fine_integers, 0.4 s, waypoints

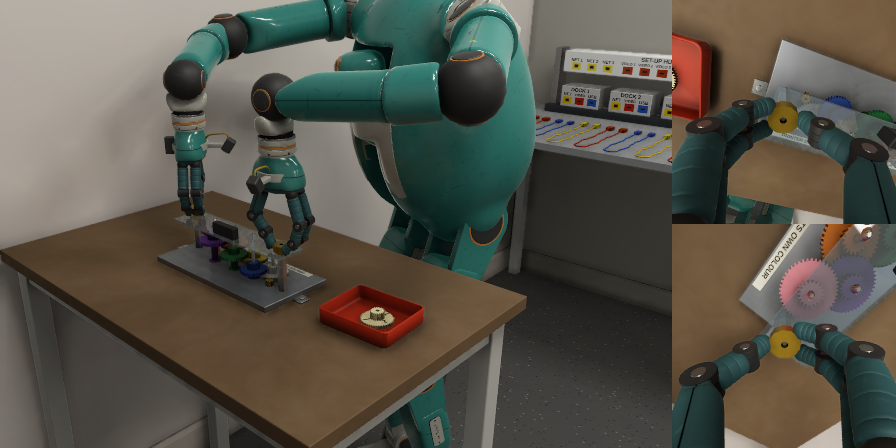R 505 25 98, -1 0 -100, 39 92 0, 19, tips 0 -20 145, 12 16 146, -12 17 146. L 420 269 99, -1 1 -100, 63 -77 -1, 18, tips 0 19 145, 12 -15 147, -12 -17 147. Base. Camera 741 1223 506, -38 -86 -35, -92 40 0
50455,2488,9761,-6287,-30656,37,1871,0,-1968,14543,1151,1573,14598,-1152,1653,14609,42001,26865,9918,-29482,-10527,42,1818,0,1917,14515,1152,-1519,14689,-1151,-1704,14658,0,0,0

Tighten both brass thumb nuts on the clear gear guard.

50433,2515,9772,-18628,-25188,110,392,0,-763,14140,1152,874,14398,-1151,761,14410,41908,26815,9918,-31259,2478,77,326,0,365,13922,1152,-292,14242,-1151,-482,14233,-3,-2,0
